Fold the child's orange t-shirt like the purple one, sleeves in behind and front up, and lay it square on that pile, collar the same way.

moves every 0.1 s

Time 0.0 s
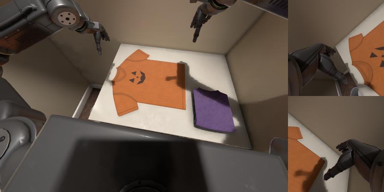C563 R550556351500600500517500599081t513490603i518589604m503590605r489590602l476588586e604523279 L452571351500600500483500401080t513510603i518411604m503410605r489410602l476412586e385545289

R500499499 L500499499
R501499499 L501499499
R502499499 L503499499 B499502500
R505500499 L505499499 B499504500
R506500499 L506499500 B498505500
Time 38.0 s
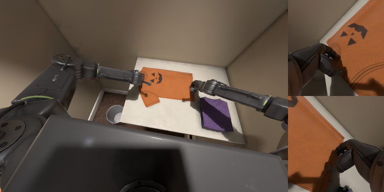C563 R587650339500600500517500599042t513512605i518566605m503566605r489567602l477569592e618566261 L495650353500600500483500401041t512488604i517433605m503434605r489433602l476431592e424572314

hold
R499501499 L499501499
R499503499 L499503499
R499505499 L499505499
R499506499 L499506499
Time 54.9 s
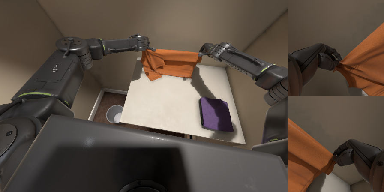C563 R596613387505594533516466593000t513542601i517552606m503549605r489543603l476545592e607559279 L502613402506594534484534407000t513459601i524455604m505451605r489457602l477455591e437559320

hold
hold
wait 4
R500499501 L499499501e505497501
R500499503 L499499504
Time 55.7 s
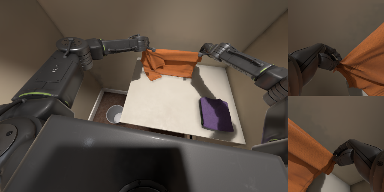C563 R596613387505594534516466593000t513542601i517553606m503549605r489543603l476545592e607559279 L502613402506594534484535408000t513459601i524455604m505451605r489457602l477455591e437559320

R500498506 L500498507
R500498508 L501498508
R500498509 L501499509
R501499508 L501499509
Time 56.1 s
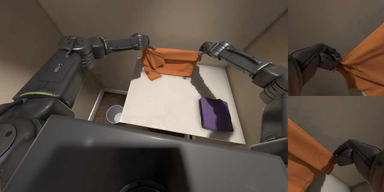C563 R596613390505594534515466593000t513542601i517553606m503549605r489543603l476545592e605559282 L503613405506594534484535408000t513459601i524455604m505451605r489457602l477455591e440559321

R501501507 L500501509
R501503506500501499500 L501503507500500500500
R501505505 L500505506
R500506503 L500505504
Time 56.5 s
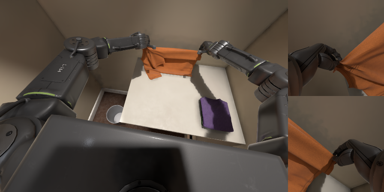C563 R597614393506594534516466593000t513542601i517553606m503549605r489543603l476545592e602560284 L503614408506594534484534407000t513459601i524455604m505451605r489457602l477455591e443560321

L499503502
hold
R499499499 L498500499
hold
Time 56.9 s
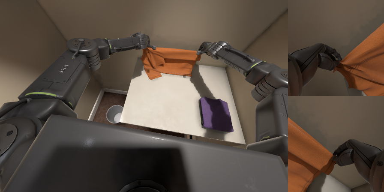C563 R597615393506594534516466593000t513542601i517553606m503549605r489543603l476545592e601560285 L503615409506594534484534407000t513459601i524455604m505451605r489457602l477455591e444561321

hold
hold
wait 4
R499502496 L499502497
R498505495 L499505495
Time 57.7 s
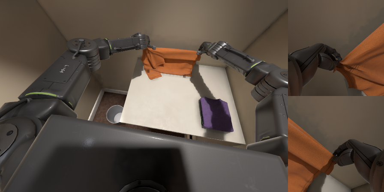C563 R597615393506594534516466593000t513542601i517553606m503549605r489543603l476545592e601560285 L503615409506594534484534407000t513459601i524455604m505451605r489457602l477455591e444561321

R498508493 L498508493
R497509492 L498509492
R497509490 L497509491
R497509489 L498509490
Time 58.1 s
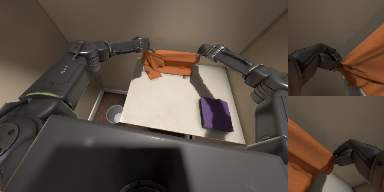C563 R596619391506594534516466593000t513542601i517553606m503549605r489543603l476545592e602562283 L503619407506594534484534407000t513459601i524455604m505451605r489457602l477455591e443562320

R498509488 L497509489
R498510487 L497509488
R497509486 L497509486
R497509485 L497509485
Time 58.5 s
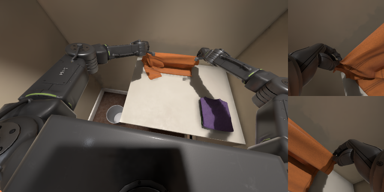C563 R596622387507594534516466593000t513542601i517553606m503549605r489543603l476545592e604565281 L502622403506594534484535408000t513459601i524455604m505451605r489457602l477455591e441564320

R497510484 L496510484e492502498
R497509484 L496510484e493503498
R497510484500500501500 L496511484
R496510484 L496511483
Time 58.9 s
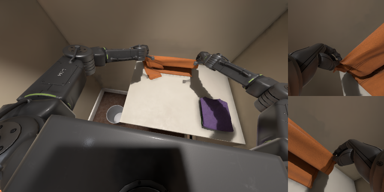C563 R595626383506594534516466593000t513542601i517553606m503549605r489543603l476545592e606567277 L501626398506594534484535408000t513459601i524455604m505451605r489457602l477455591e438566319

R497511483 L496511483
R497511484 L496511484
R497512484e504505493 L497512484
R497512484 L497513484
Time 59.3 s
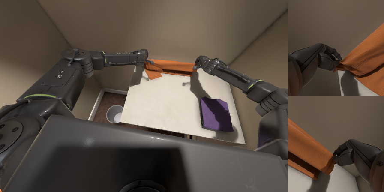C563 R594629378506594534516466592000t513542601i517553606m503549605r489543603l476545592e608569274 L501630393506594534484535408000t513459601i524455604m505451605r489457602l477455591e435568318

R497512484 L497512485
R496512485 L496512485
R497512485 L496512485
R497512485 L497512485
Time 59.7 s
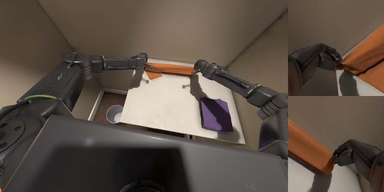C563 R593634373506594534516466593000t513542601i517553606m503549605r489543603l476545592e610571271 L500634389506594534484535408000t513459601i524455604m505451605r489457602l477455591e433571317

R498512486 L497512486
R497511486 L497512486e498505498
R498511487 L497511487
R497510487 L496510487
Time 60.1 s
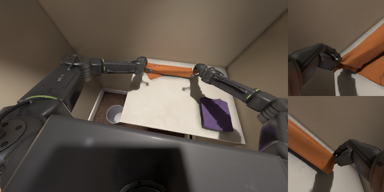C563 R593638369506594534516466593000t513542601i517553606m503549605r489543603l476545592e611574268 L499638385506594534484535407000t513459601i524455604m505451605r489457602l477455591e431573316

R498509487 L497509488
R498509488 L497509488
R497508488 L497509489
R497508489 L497508489
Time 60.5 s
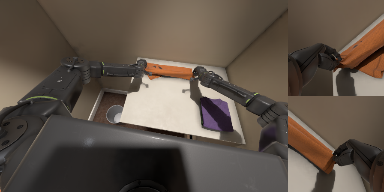C563 R592641365506594534516466593000t513542601i517553606m503549605r489543603l476545592e612576265 L498641381506594534484535407000t513459601i524455604m505451605r489457602l477455591e430575315

R498507490 L498508490
R499506491 L498507491
R499504493 L498504493
R499502496 L498502496
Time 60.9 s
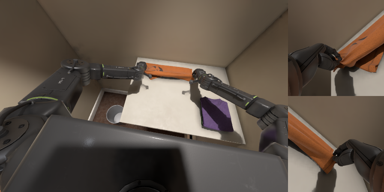C563 R592643363506594534516466593000t513542601i517553606m503549605r489543603l476545592e612577263 L498643379506594534484534407000t513459601i524455604m505451605r489457602l477455591e429576314

hold
hold
hold
R499499498502500500500 L499499498501500499500
R499499496505500499500 L499499497503500499500
